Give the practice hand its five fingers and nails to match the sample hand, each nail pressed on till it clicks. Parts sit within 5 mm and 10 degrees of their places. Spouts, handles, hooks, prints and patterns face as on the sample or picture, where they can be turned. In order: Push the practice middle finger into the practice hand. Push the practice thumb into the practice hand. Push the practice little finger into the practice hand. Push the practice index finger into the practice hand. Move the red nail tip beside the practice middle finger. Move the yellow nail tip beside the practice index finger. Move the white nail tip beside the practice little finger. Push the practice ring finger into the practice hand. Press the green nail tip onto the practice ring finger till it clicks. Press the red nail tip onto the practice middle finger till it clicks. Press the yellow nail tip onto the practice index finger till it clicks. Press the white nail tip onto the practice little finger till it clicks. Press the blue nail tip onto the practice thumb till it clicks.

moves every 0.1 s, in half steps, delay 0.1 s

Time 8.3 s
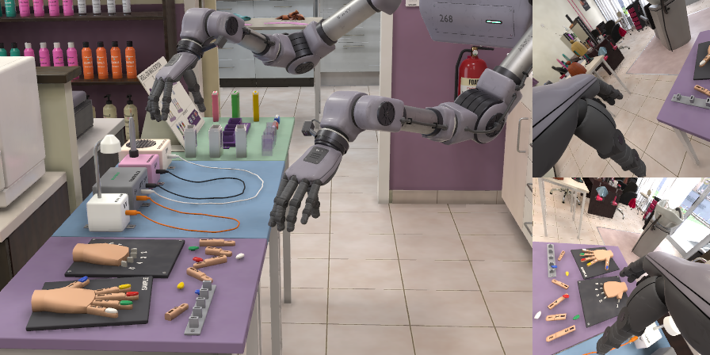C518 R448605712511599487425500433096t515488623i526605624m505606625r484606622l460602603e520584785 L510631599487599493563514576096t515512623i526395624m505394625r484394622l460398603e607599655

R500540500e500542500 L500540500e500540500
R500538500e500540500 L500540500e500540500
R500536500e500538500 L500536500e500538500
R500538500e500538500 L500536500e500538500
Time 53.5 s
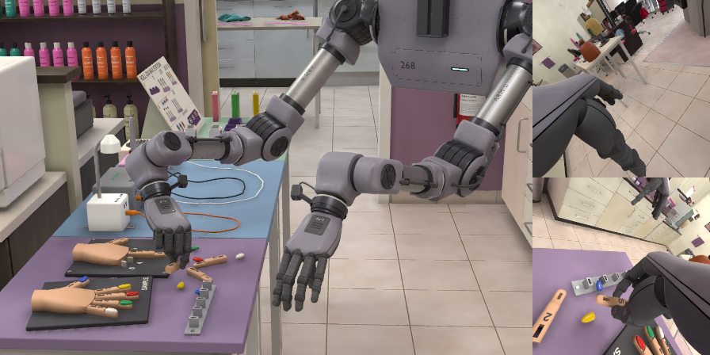C518 R449666638498599490553493416002t513533624i521557625m505545563r488543556l472540551e498619711 L509650564489599491549513586096t515512623i526395624m505394625r484394622l460398603e593619636

Rt505513496
hold
hold
hold
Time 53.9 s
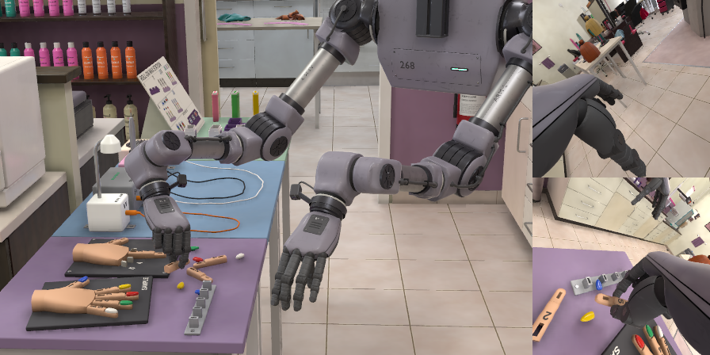C518 R449666637498599490554493416003t515533624i521557625m505544563r488543556l472540551e497619710 L509650564489599491548514587096t515512623i526395624m505394625r484394622l460398603e593619636

hold
R492500507500512500500
R481500519500526500500t502513496
R469500533500542500500
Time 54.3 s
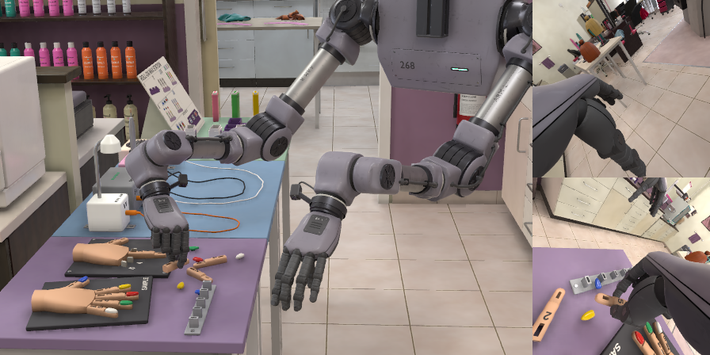C518 R447666639497600490546493411003t515533624i521557625m505545563r488543556l472540551e497620714 L509650564489599491548514587096t515512623i526395624m505394625r484394622l460398603e593619636

R457500543500556500500
R453500549500566500500
R449500552500572500500
R446500553500576500500
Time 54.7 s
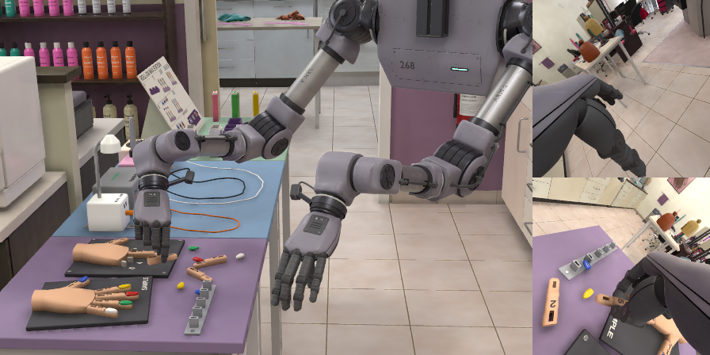C518 R437666650494600493499493400003t514533624i521557625m505545563r488543556l472540551e499623729 L509650564489599491548513587096t515512623i526395624m505394625r484394622l460398603e593619636

R447500551498574501500
R449500550499574503500
R449502550501572502500
R453510544501564502500
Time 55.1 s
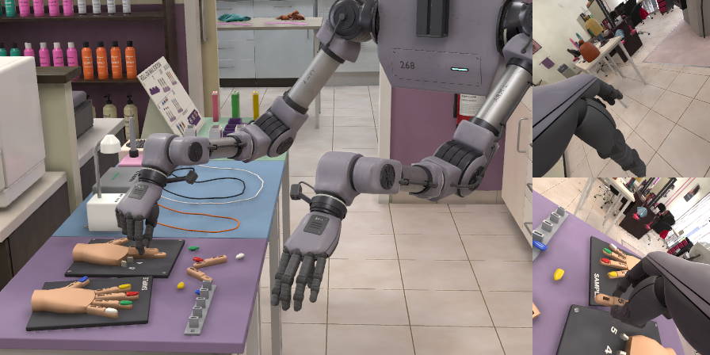C518 R425666661491600497447493416003t514533624i521557625m505545563r488543556l472540551e502625737 L509650564489599491548513587096t515512623i526395624m505394625r484394622l460398603e593619636

R462520537501554502500
R476530524502536499500
R489534512502518499500
R497522503
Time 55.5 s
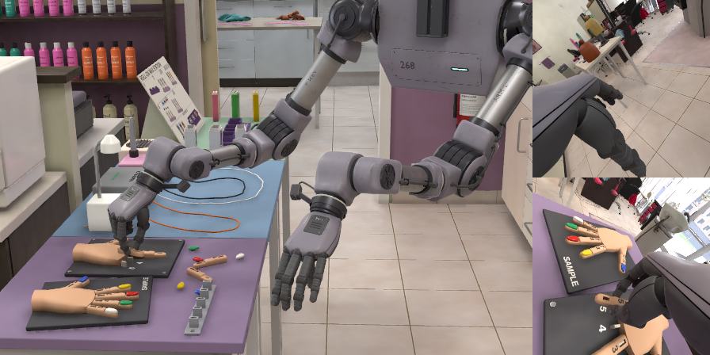C518 R419671667491600500426493434003t514533624i521557625m505545563r488543556l472540551e504626735 L509650564489599491548514587096t515512623i526395624m505394625r484394622l460398603e593619636

hold
hold
hold
R499506498501502502500
R501510497499504503500
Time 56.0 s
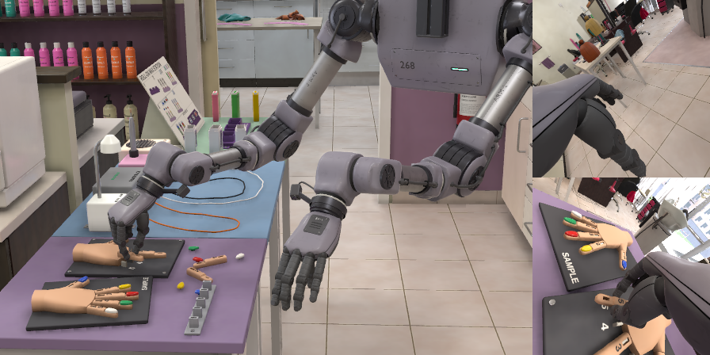C518 R419672667490600500425493434003t514533624i521557625m505545563r488543556l472540551e505627734 L509650564489599491548514587096t515512623i526395624m505394625r484394622l460398603e593619636

R501510497
R500510500
R498508501
R500506500
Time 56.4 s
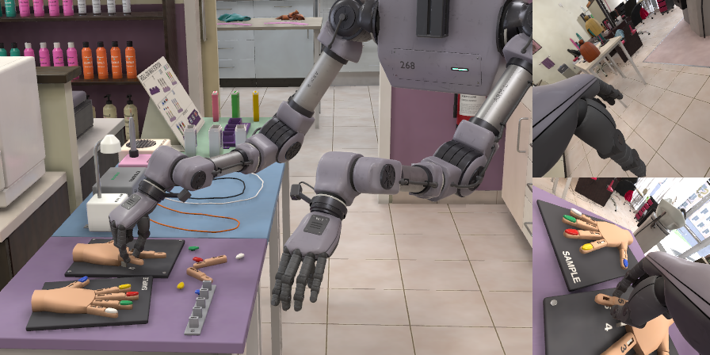C518 R419675666489599500424492435003t514533624i521557625m505545563r488543556l472540551e506628733 L509650564489599491548514587096t515512623i526395624m505394625r484394622l460398603e593619636

hold
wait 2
Rt501506499i499493498
Rt499500500i500499500
Rt500499500i500501500
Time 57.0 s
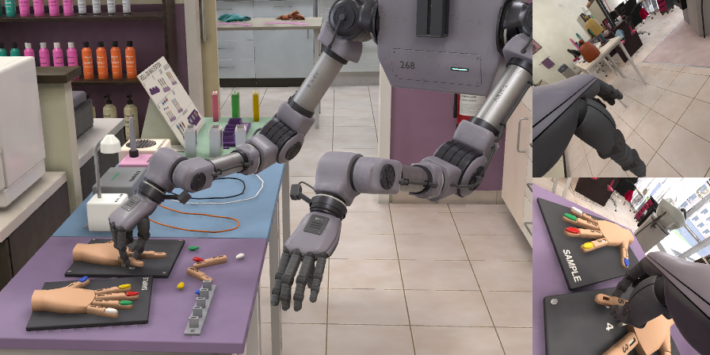C518 R419675666489599500424492435004t514532624i521558626m505545563r488543556l472540551e506628733 L509650564489599491548514587096t515512623i526395624m505394625r484394622l460398603e593619636

hold
Rt501500500i500501500
Rt500499500i500501500
Rt500496500i500504500
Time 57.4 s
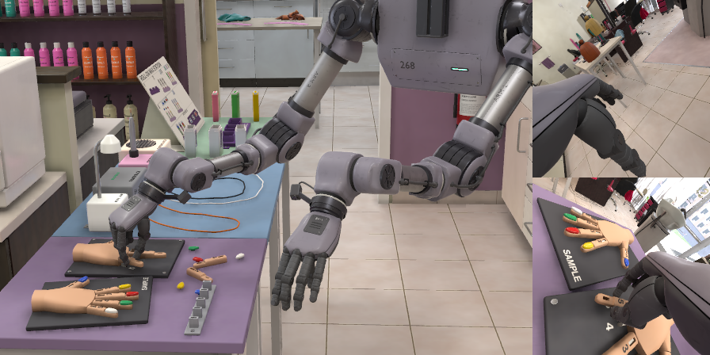C518 R419675666489599500424492435006t514531624i522560626m505545563r488543556l472540551e506628733 L509650564489599491548514587096t515512623i526395624m505394625r484394622l460398603e593619636

hold
Rt500498500i500504500m500499504r500499503l500499503
Rt501500500m500499507r500499505l501498505
Rm500499507r500499505l500498506
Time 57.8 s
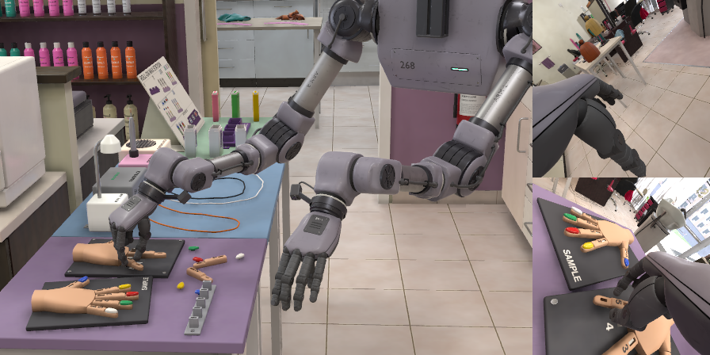C518 R419675666489599500424492435011t514528624i522564626m505544565r488542557l473539552e506628733 L509650564489599491548514587096t515512623i526395624m505394625r484394622l460398603e593619636

Rm500500506r500499505l500499505
R500492500m500500504r500499505
R499476503m500500503r500499504l500500502
R494472514507500496500r500499503
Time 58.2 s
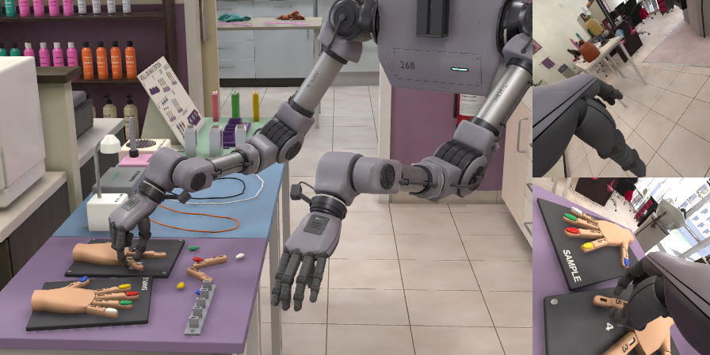C518 R419674666489599500424492435011t515528624i522565626m505543573r489541564l473538558e505627734 L509650564489599491548514587096t515512623i526395624m505394625r484394622l460398603e593619636

R489484531515502489500l500500501
R489498533515502489500
R492510521510502493500
R499516509505500496500
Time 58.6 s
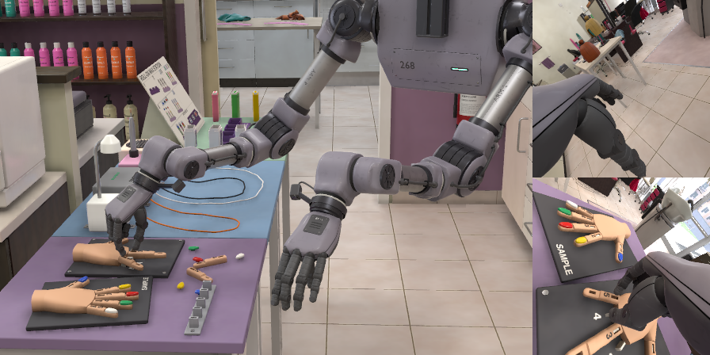C518 R418671672495599509423502436011t515528624i522565626m505543574r489540566l473538559e502625734 L509650564489599491548514587096t515512623i526395624m505394625r484394622l460398603e593619636

R503518501
R505520503i500501500
R507522502
R507522502i500502500
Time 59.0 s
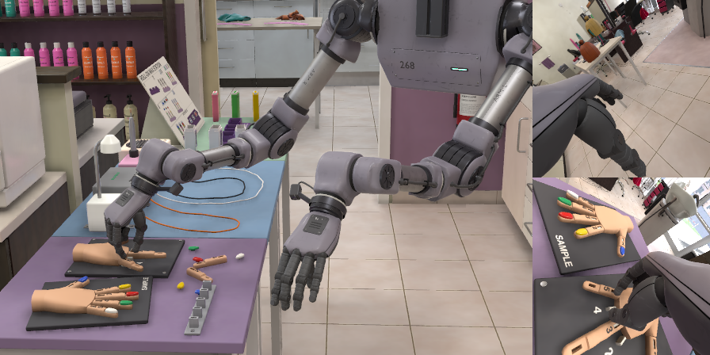C518 R417674673496599510423503436010t515528624i522564625m505543574r489540566l473538559e502625734 L509650564489599491548514587096t515512623i526395624m505394625r484394622l460398603e593619636

R509522503
R512524505
R514530506i500503501
R517532507i500504502
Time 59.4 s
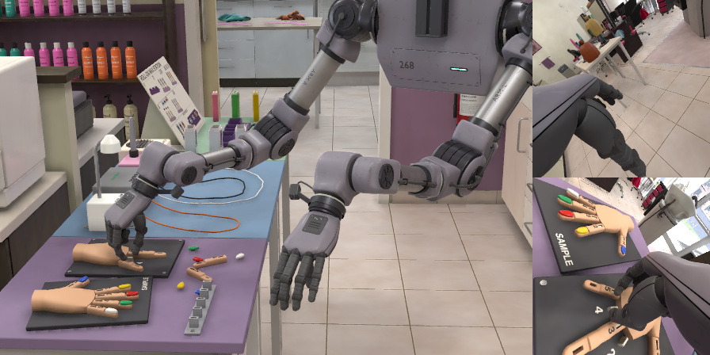C518 R417675673495599509423502436009t515528624i522562624m505543574r489540566l473538559e503626734 L508649564489599491548514587096t515512623i526395624m505394625r484394622l460398603e593619636

R517532507
Ri500506503
Ri500507503
Ri501508503
R515528508t500497500i501513503
R513520506i501514503
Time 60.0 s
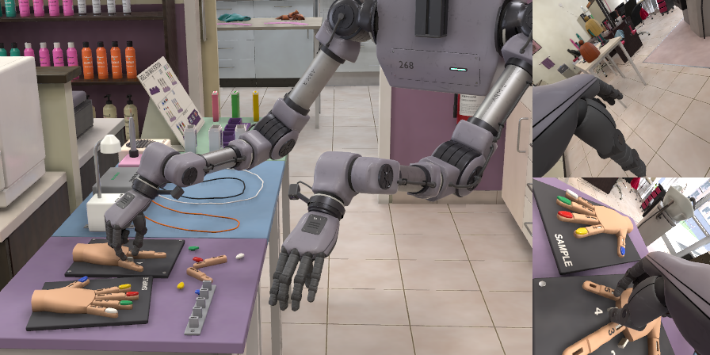C518 R417675673494599508423501436009t515528624i522561624m505543574r489540566l473538559e503626734 L508650564489599491548514587096t515512623i526395624m505394625r484394622l460398603e593619636

R509512503i501515503
R504504501i501515502
R504492499i501515502
R510476497
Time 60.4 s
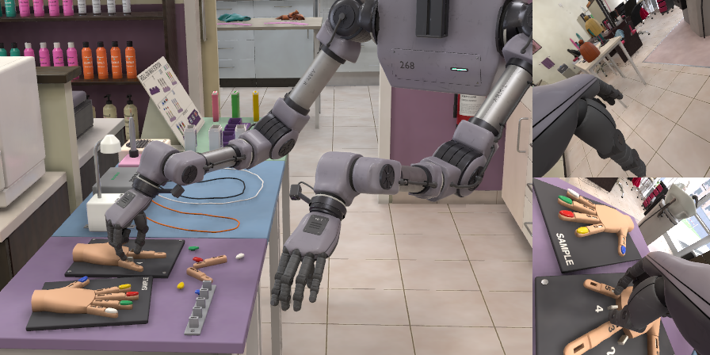C518 R418675673496599510423503436014t515525624i522567626m505543574r489540566l473538559e502625734 L509650564489599491548514587096t515512623i526395624m505394625r484394622l460398603e593619636

R529466491498504501500i501511501
R554468485497510503500i499497499
R583482476495514504500i499491499
R600494464495516504500i499491499
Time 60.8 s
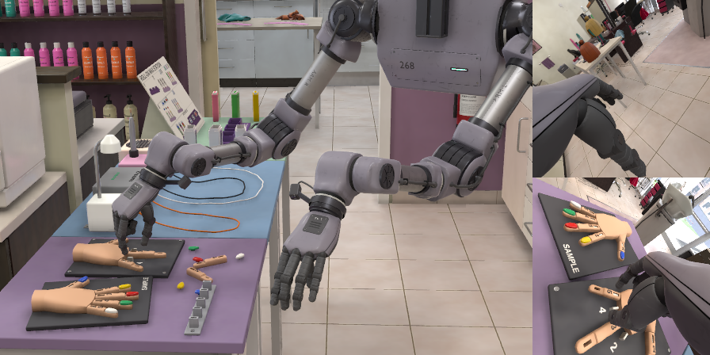C518 R426668671495600508420501440019t515525624i523575627m505543574r489540566l473538559e509629737 L509650564489599491548514587096t515512623i526395624m505394625r484394622l460398603e593619636

R608498457493518504500
R610500457493518504500
R599508462493518504500i500499500
R583518469495514504500
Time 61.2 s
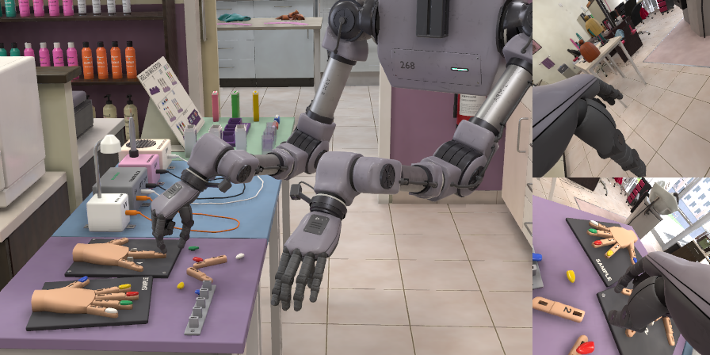C518 R449668662492600504413495451016t515525624i522569626m505543574r489540566l473538559e531638730 L509650564489599491548513587096t515512623i526395624m505394625r484394622l460398603e593619636

R558526477497510503500
R530532488
R509528495
R502514499500500500500
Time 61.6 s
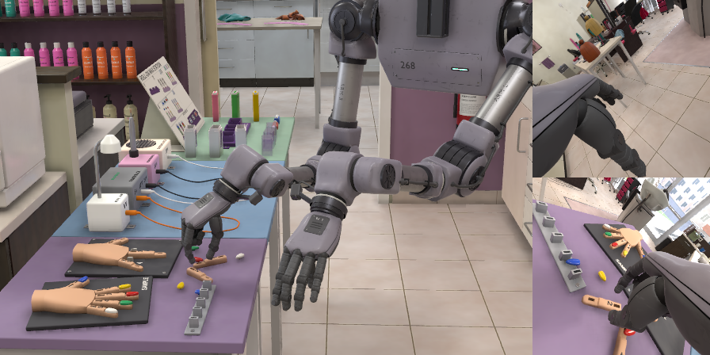C518 R460673658490600503410492457015t515525624i522568626m505543574r489540566l473538559e542640726 L509650564489599491548514587096t515512623i526395624m505394625r484394622l460398603e593619636

R500504500
hold
hold
hold
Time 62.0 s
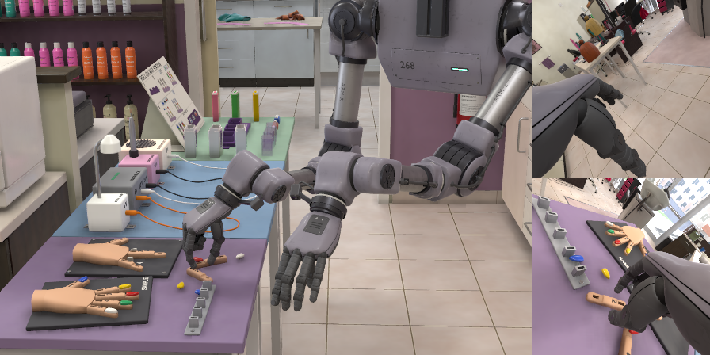C518 R460674658490599502410492457015t515525624i522568626m505543574r489540566l473538559e542640726 L509650564489599491548514587096t515512623i526395624m505394625r484394622l460398603e593619636

hold
R498500501
hold
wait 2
R498512494
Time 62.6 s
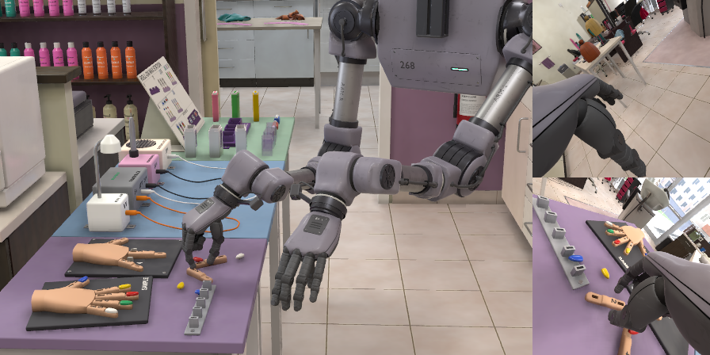C518 R460674658490600502410492457015t515525624i522568626m505543574r489540566l473538559e542640726 L509650564489599491548514587096t515512623i526395624m505394625r484394622l460398603e593619636

R495522491
R496526493
R499524496
hold
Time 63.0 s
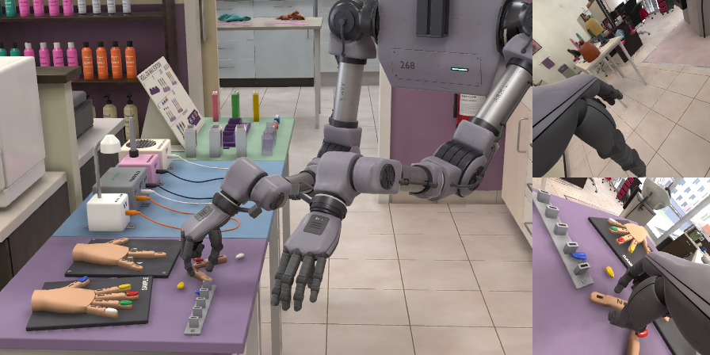C518 R459680656490600502410492457015t515525624i522568626m505543574r489540566l473538559e542640724 L509650564489599491548514587096t515512623i526395624m505394625r484394622l460398603e593619636

R500504500501502502500
hold
hold
Rt501502500i500497500
Rt500505500i499494500
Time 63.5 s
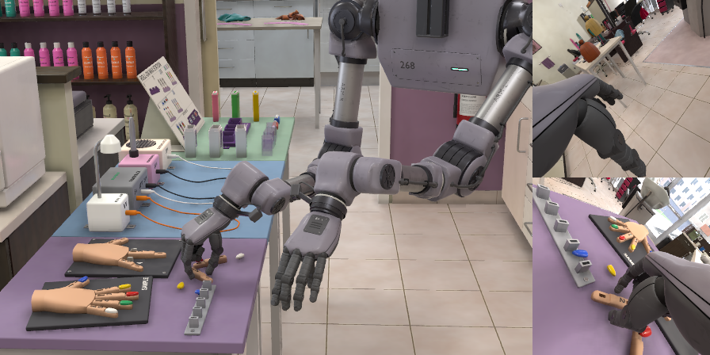C518 R459680656490599503410492457015t515525624i522567626m505543574r489540566l473538559e542640724 L509650564489599491548514587096t515512623i526395624m505394625r484394622l460398603e593619636

Ri499494500
Rt500505500i499493500
Rt500504500i499493500
Rt500504500i499493499
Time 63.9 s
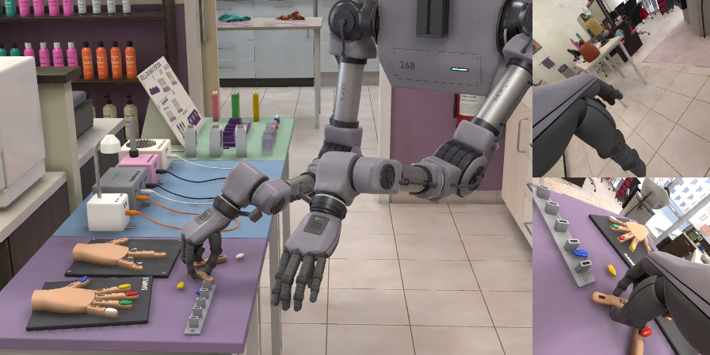C518 R459680656490599503410492457006t515530625i522560627m505543574r489540566l473538559e542640724 L509650564489599491548514587096t515512623i526395624m505394625r484394622l460398603e593619636

Ri500495498
Rt501508497i499491496m500500498r500500498l500500498
Rt502513496i499487495m500500497r500500497
Rm500500497r500500497l500500497
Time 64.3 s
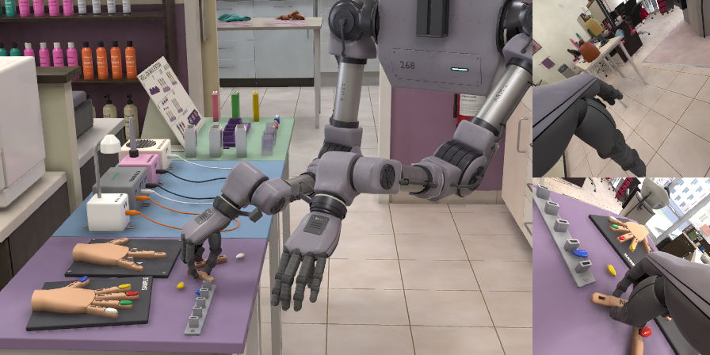C518 R459680656490599503410492457004t514531624i521558626m505543572r489540564l473538558e542640724 L509650564489599491548514587096t515512623i526395624m505394625r484394622l460398603e593619636

R500496500t502514496i499487495m500500497r500500497
R500482500m500500497r500500497l500500498
R498468501500498500500m500500497r500500497l500500498
R490456507499492498500t503514496m500500497r500500497l500500498
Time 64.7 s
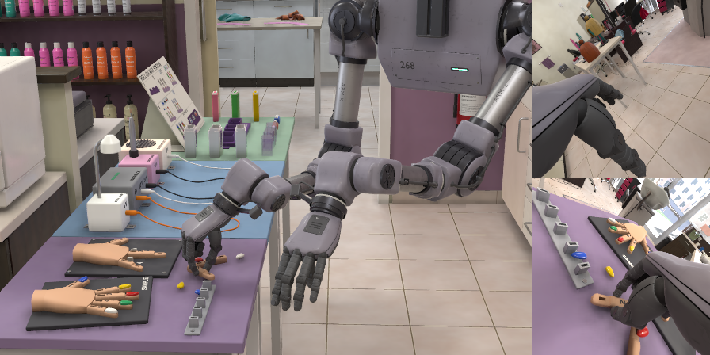C518 R459677656490599503410492457004t513531624i521558626m505543568r489540561l473538555e542640724 L509650564489599491548514587096t515512623i526395624m505394625r484394622l460398603e593619636

R478452517500484500500
R459464536500466500500t504514496m500500497r500501497l500501498
R442480554502450499500
R426488570500438500500
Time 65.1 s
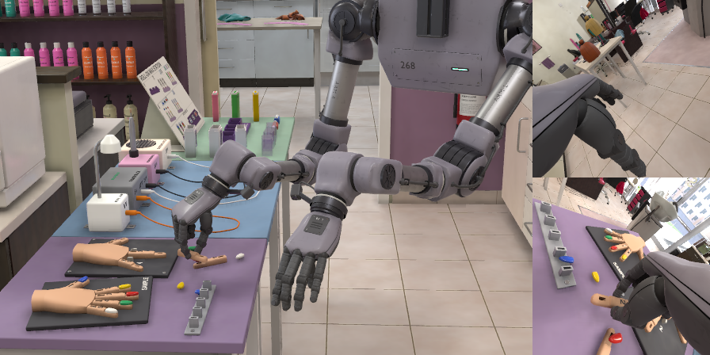C518 R451669663490599501423492437004t514531624i521558626m505543565r488541557l473538553e527637739 L509650564489599491548514587096t515512623i526395624m505394625r484394622l460398603e593619636

R421496574499432498500m500501498r500501499l500501498
R422498571499432498500
R426498565497436499500
R428502565497440499500
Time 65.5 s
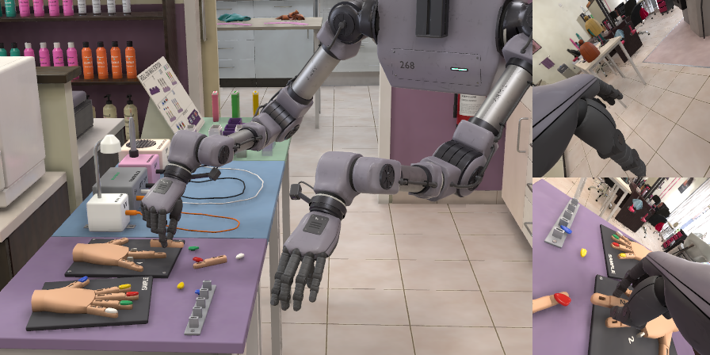C518 R435669678491600496464493407004t514531624i521558626m505544563r488542556l472539551e501615763 L509650564489599491548514587096t515512623i526395624m505394625r484394622l460398603e593619636

R433506561498446501500
R451510543498460501500
R474518523497476499500
R490518509499490498500
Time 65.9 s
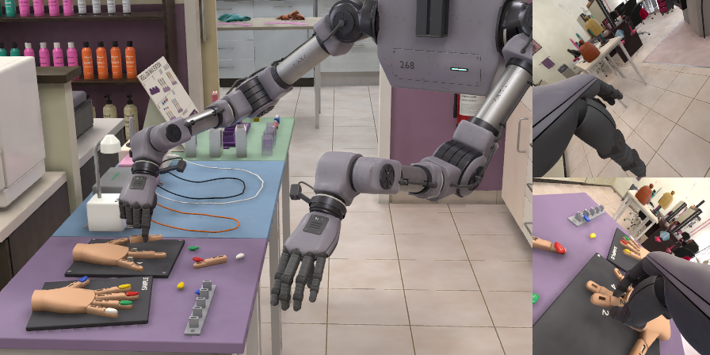C518 R424671688493599492493492401004t514531624i521558626m505544563r488542556l472539551e491606762 L509650564489599491548514587096t515512623i526395624m505394625r484394622l460398603e593619636

hold
R500502500
R499500498501500502500
hold
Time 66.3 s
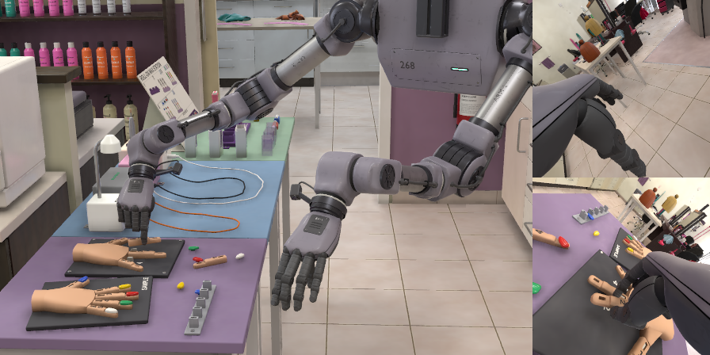C518 R424672688493599492494492401004t514531624i521558626m505544563r488542556l472539551e491607761 L509650564489599491548514587096t515512623i526395624m505394625r484394622l460398603e593619636

hold
R502502499500502500500
R502506499498506501500
R502510499498508501500
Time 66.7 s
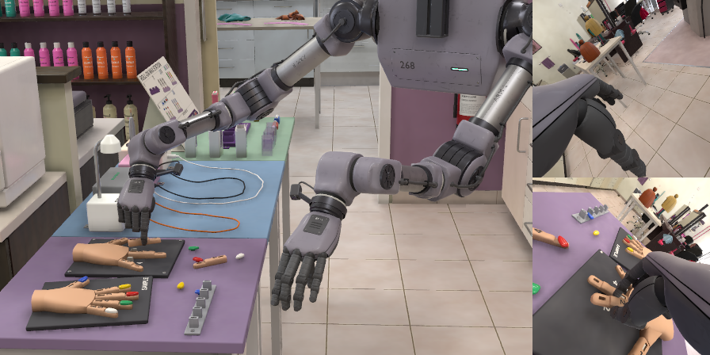C518 R424673688492599492492491401004t514531624i521558626m505544563r488542556l472539551e491607761 L509650564489599491548514587096t515512623i526395624m505394625r484394622l460398603e593619636

R503510501
R500508500
R498508501
hold
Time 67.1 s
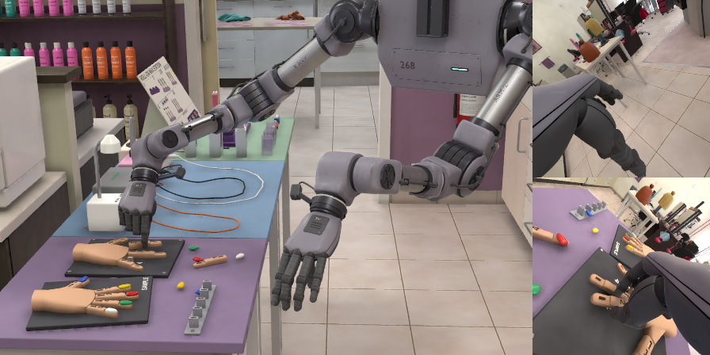C518 R424675688492599492490491401004t514531624i521558626m505544563r488542556l472539551e492609761 L509650564489599491548514587096t515512623i526395624m505394625r484394622l460398603e593619636

R500502500
hold
hold
Rt502509497i499492497r500501500l500501500
Rt501502499i500498499r500501500l500501500
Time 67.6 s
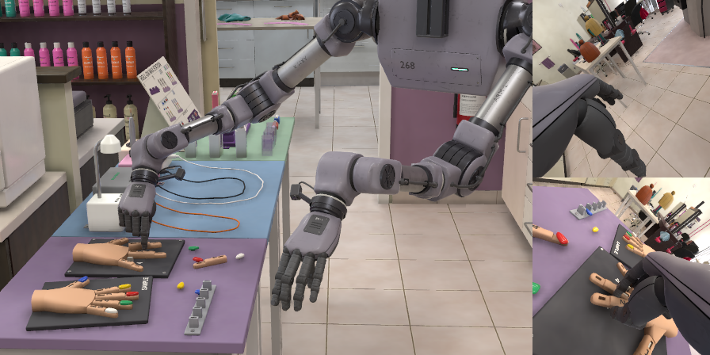C518 R424675688492599492490491401005t514531624i521558626m505544563r488542556l472540551e492609760 L509650564489599491548514587096t515512623i526395624m505394625r484394622l460398603e593619636

Rt500499500i500501500r500499500l500499500
Rr500499500l500499500
Rt500499500
Rt500499500i500501500
